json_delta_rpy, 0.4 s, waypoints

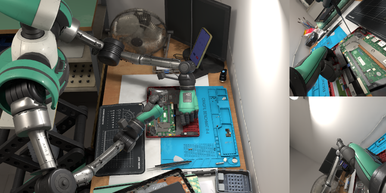R 441 -31 216, 6 94 35, 98 -12 13, 0, tips 54 100 77, 23 46 56, 5 45 53, -12 42 47, -29 41 43. L 555 -10 10, 0 1 -100, 6 100 1, 1, tips 18 -35 106, 18 -59 108, 7 -43 74, -10 -40 65, -21 -39 59. Base. Camera 439 -1183 1246, -2 73 -68, 100 -3 -6

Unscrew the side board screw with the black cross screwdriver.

{"right": {"position": {"x": -6.1, "y": -0.7, "z": -2.3}, "rotation": {"roll": 0.1, "pitch": -0.1, "yaw": 8.0}, "thumb": {"thumb_x": 0.9, "thumb_y": -0.1, "thumb_z": -0.1}, "index": {"index_x": 0.4, "index_y": 0.9, "index_z": -0.1}, "middle": {"middle_x": -0.1, "middle_y": 2.2, "middle_z": -1.4}, "ring": {"ring_x": -0.3, "ring_y": 1.4, "ring_z": 0.1}, "little": {"little_x": 0.2, "little_y": 1.1, "little_z": 0.5}}, "left": {"position": {"x": 0.1, "y": 0.8, "z": -6.0}, "rotation": {"roll": 0.4, "pitch": 0.1, "yaw": 0.4}, "grip": 0.03, "index": {"index_x": -1.0, "index_y": -3.2, "index_z": 3.0}, "middle": {"middle_x": -0.1, "middle_y": -0.4, "middle_z": 0.6}, "ring": {"ring_x": 0.0, "ring_y": 0.0, "ring_z": 0.1}, "little": {"little_x": 0.5, "little_y": 0.7, "little_z": -0.5}}, "base": {"forward": -0.3, "left": -0.2, "turn_left": 0.0}}
